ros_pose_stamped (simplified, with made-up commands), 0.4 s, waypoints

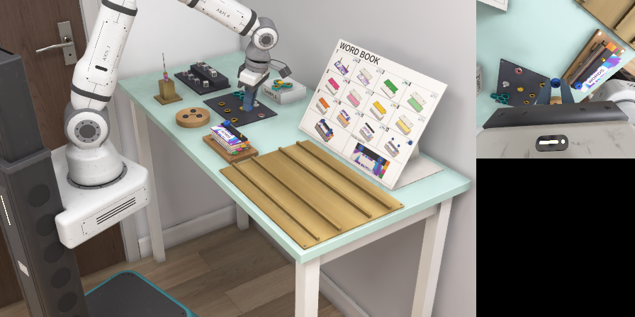R 457 -212 91, -6 23 -97, -96 -29 -1, 18. Base. Camera -637 -1232 810, 61 60 -51, 68 -73 -4
pose: {position: {x: 0.4568, y: -0.2117, z: 0.0911}, orientation: {x: -0.797, y: 0.593, z: 0.092, w: 0.074}}
gripper: {position: 0.0179}
base: {forward: 0.0000, left: 0.0000, turn_left: 0.000}

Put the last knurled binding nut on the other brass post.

pose: {position: {x: 0.3768, y: -0.2629, z: 0.0884}, orientation: {x: -0.848, y: 0.517, z: 0.102, w: 0.060}}
gripper: {position: 0.0155}
base: {forward: 0.0000, left: 0.0000, turn_left: 0.001}
